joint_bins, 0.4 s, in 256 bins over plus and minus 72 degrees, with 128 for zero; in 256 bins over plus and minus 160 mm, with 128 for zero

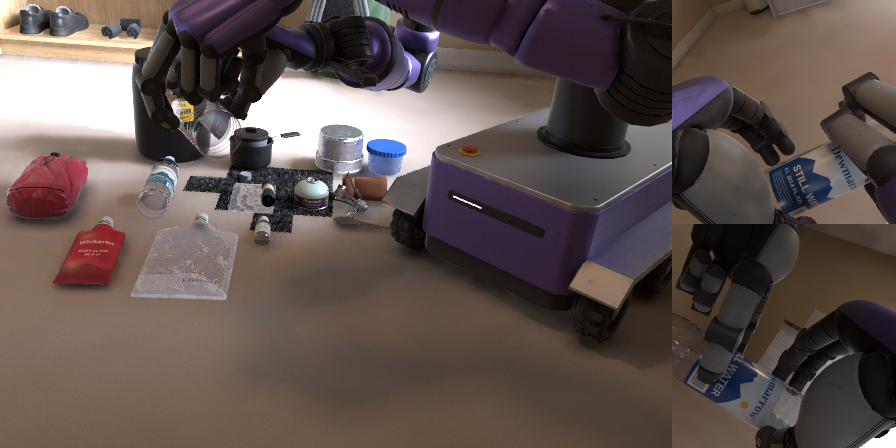R joints 16 13 -17 127 -53 -41 58, 813 -338 421, 77 -16 -62, 60 -16 79, 60, tips 26 43 217, 41 129 219, 11 129 219, -18 75 98, -39 73 89. L joints 86 -2 -65 85 27 -79 61, 854 -245 433, -4 -21 -98, -97 26 -2, 88, tips 26 -25 218, 41 -139 220, 11 -139 220, -17 -70 115, -37 -69 104. Torso joints 17. Camera 1433 587 755, -65 -61 -45, -70 71 7

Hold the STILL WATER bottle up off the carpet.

128 128 128 128 128 128 128 69 128 128 128 128 128 128 128 128 128 128 128 128 128 128 128 130 129 124 127 130 130 131 133 128 128 128 128 128 128 128 128 128 128 128 128 128 128 128 128
